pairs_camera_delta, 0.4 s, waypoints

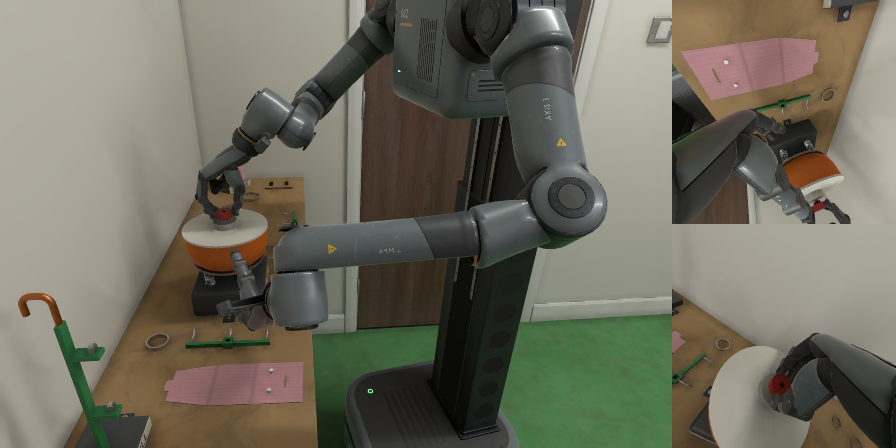R -231 -29 885, 1 90 43, -100 2 -3, 25, tips 15 24 123, 25 67 125, 6 65 124, -13 42 57. L -166 105 753, -54 -46 71, 1 -84 -54, 96, tips 17 13 122, 29 -106 123, 6 -107 124, -18 -107 121. Base. Camera 579, 0 -90 -44

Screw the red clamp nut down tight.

R: position x=+0 y=+0 z=+0 rotation rx=+0.6 ry=+21.9 rz=+10.9 grip=-14 thumb thumb_x=+4 thumb_y=+25 thumb_z=-8 index index_x=-1 index_y=-16 index_z=-5 middle middle_x=+0 middle_y=-11 middle_z=-5 ring ring_x=+0 ring_y=-1 ring_z=+0 | L: position x=+0 y=+1 z=+1 rotation rx=+0.7 ry=-0.1 rz=+0.6 thumb thumb_x=+0 thumb_y=+1 thumb_z=-1 index index_x=+0 index_y=+0 index_z=+0 middle middle_x=+0 middle_y=+0 middle_z=+0 ring ring_x=+0 ring_y=-1 ring_z=+0 | base forward=+0 left=+0 turn_left=+0.0
